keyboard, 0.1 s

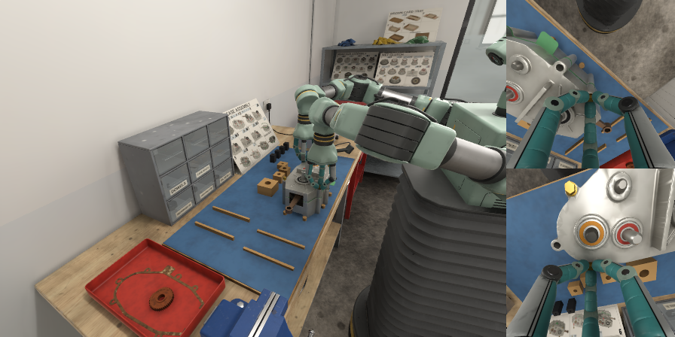R 182 434 879, 0 100 0, -97 0 -25, 6, tips 0 -11 147, 9 6 147, -9 6 147. L 197 434 675, 0 100 0, 64 0 -77, 6, tips 0 11 147, 10 -5 146, -9 -6 146. Base. Camera 567, -3 47 88, 100 6 0

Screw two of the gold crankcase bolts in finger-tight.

R> x6 thumb 1 -1 0 index 2 0 1 middle -2 2 0 L> x6 thumb 0 1 1 index 2 -1 1 middle -2 0 1
